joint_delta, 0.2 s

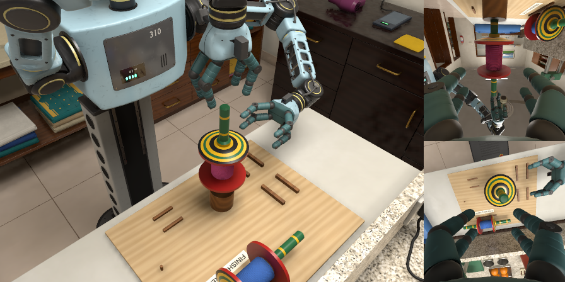R joints 144 9 -119 73 -34 94 152, 442 -25 395, -2 1 -100, 18 98 0, 59, tips 18 -38 131, 19 37 131, -19 38 131, -19 -37 131. L joints 56 77 -84 109 1 54 -29, 408 142 181, 8 -100 0, 100 8 0, 89, tips 19 53 131, 19 -53 131, -19 -53 131, -19 53 131. Torso joints 688. Base. Camera 831 -404 769, -55 49 -68, 66 75 1

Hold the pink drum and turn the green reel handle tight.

done
